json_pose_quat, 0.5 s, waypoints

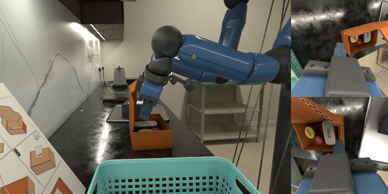R 510 -223 967, 31 22 -92, -7 -96 -25, 0. L 617 74 1009, 12 -45 -89, -53 -78 33, 0. Base. Camera 776 614 1167, -28 -94 -18, -96 29 -1
{"right": {"position": [0.510, -0.223, 0.967], "rotation": [0.121, -0.979, 0.053, -0.154], "gripper": 0.000}, "left": {"position": [0.617, 0.074, 1.009], "rotation": [0.207, 0.937, -0.254, 0.121], "gripper": 0.000}, "base": [0.000, 0.000, 0.000]}

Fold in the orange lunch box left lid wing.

{"right": {"position": [0.511, -0.219, 0.935], "rotation": [0.109, -0.980, 0.076, -0.148], "gripper": 0.001}, "left": {"position": [0.666, 0.074, 1.019], "rotation": [0.239, 0.902, -0.342, 0.115]}}
